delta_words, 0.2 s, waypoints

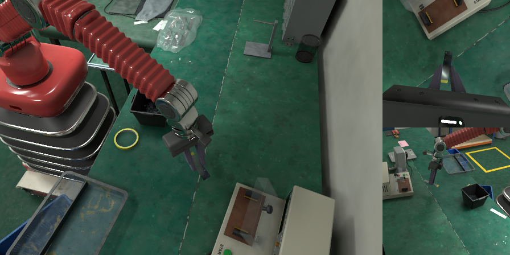R 17 739 404, 19 98 -7, -86 13 -50, 23. Camera 827, 0 81 59, 100 0 0

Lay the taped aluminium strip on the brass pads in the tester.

R right 28 up 3 near 34 cw 13 tipright 8 close 4
